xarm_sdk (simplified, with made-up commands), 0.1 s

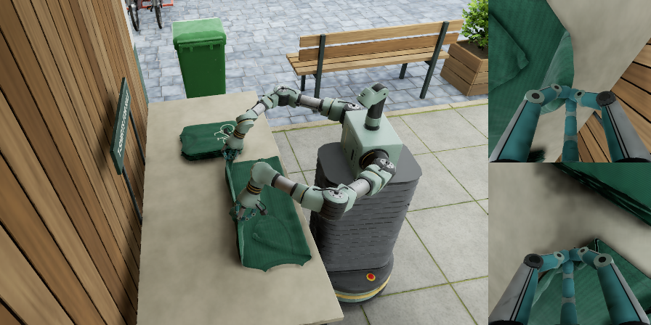R 678 -185 880, 42 6 -91, -90 -13 -42, 0, tips 0 -8 144, 8 2 144, -7 1 144. L 636 323 985, 39 12 -91, 39 88 28, 0, tips 0 6 142, 8 0 142, -7 -1 143. Base. Camera 636 1291 2117, -2 -76 -65, -100 6 -4
right.set_servo_cartesian([677.5, -184.9, 879.5, -155.1, -0.1, -82.1])
right.set_gripper_position(0)
right.move_thumb(0.0, -7.7, 144.4)
right.move_index(7.7, 2.0, 144.3)
right.move_middle(-7.5, 1.0, 143.6)
left.set_servo_cartesian([636.3, 322.7, 985.0, 163.1, 17.3, 151.2])
left.set_gripper_position(0)
left.move_thumb(0.0, 5.7, 142.4)
left.move_index(8.3, -0.4, 142.3)
left.move_middle(-7.4, -1.5, 143.0)
base.move(0.0, 0.0, 0.0)

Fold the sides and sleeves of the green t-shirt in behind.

right.set_servo_cartesian([684.0, -209.6, 879.1, -155.1, -0.1, -84.6])
right.set_gripper_position(154)
right.move_thumb(0.0, 14.3, 129.5)
right.move_index(-21.7, -12.6, 119.3)
right.move_middle(20.5, -11.9, 120.0)
left.set_servo_cartesian([664.9, 299.2, 985.5, 163.2, 17.3, 148.7])
left.set_gripper_position(118)
left.move_thumb(0.0, -11.6, 130.2)
left.move_index(-17.6, 10.4, 121.7)
left.move_middle(19.0, 11.0, 121.0)
base.move(-8.8, -4.4, 1.6)
